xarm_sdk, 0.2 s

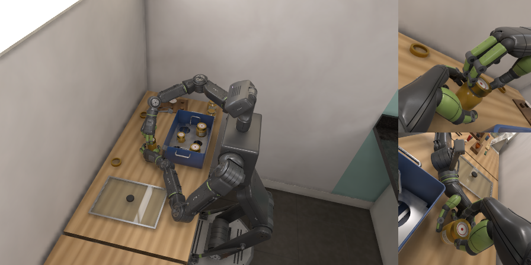R 504 -129 109, -1 0 -100, 0 100 0, 39, tips 13 17 124, 23 70 126, 7 71 125, -10 43 56, -22 42 51. L 506 -127 56, 20 -93 -31, -98 -21 0, 64, tips 15 -7 124, 24 -87 126, 6 -87 126, -10 -40 66, -22 -39 60. Base. Camera 88 1067 1348, 9 -73 -68, -98 -20 9
right.set_servo_cartesian([504.5, -128.9, 108.7, -179.8, -0.6, 179.9])
right.set_gripper_position(345)
right.move_thumb(13.1, 16.6, 124.3)
right.move_index(23.0, 70.4, 125.6)
right.move_middle(6.9, 70.8, 125.2)
right.move_ring(-10.0, 43.1, 56.2)
right.move_little(-21.8, 41.7, 51.2)
left.set_servo_cartesian([506.0, -127.3, 56.4, 179.4, -72.1, -77.3])
left.set_gripper_position(571)
left.move_thumb(14.9, -7.1, 124.3)
left.move_index(23.7, -86.6, 125.5)
left.move_middle(6.5, -86.6, 125.6)
left.move_ring(-9.8, -40.2, 65.7)
left.move_little(-21.6, -39.5, 59.5)
base.move(0.0, 0.0, 0.0)

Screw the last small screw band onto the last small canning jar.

right.set_servo_cartesian([505.0, -128.7, 109.3, -180.2, -0.1, 205.9])
right.set_gripper_position(213)
right.move_thumb(17.1, 47.6, 116.3)
right.move_index(21.8, 54.7, 121.3)
right.move_middle(5.7, 55.3, 119.8)
right.move_ring(-10.3, 42.6, 55.7)
right.move_little(-21.3, 41.3, 51.6)
left.set_gripper_position(569)
left.move_thumb(14.9, -7.4, 124.3)
left.move_index(23.8, -86.4, 125.6)
left.move_middle(6.5, -86.4, 125.6)
left.move_ring(-9.8, -40.4, 65.7)
left.move_little(-21.4, -39.4, 59.5)
base.move(-0.1, 0.1, 0.0)
